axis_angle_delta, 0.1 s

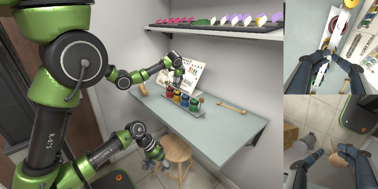R 272 -271 860, 10 -3 -99, -47 88 -8, 34, tips 0 -26 146, 12 25 146, -12 25 147. L 729 57 999, 2 0 -100, 97 25 1, 2, tips 0 10 145, 12 -9 146, -12 -10 146. Base. Camera 51 -568 1484, 43 74 -52, 84 -54 -8

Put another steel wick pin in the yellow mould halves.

right gripper: 3.4; thumb: 0.0 0.0 0.0; index: 0.0 0.0 0.0; middle: 0.0 0.0 0.0
left position: 0.0 -0.1 -0.6; gripper: 0.0; thumb: 0.0 -0.6 -0.2; index: 0.0 0.4 -0.2; middle: 0.0 0.6 -0.2
base: 0.0 0.0 0.0
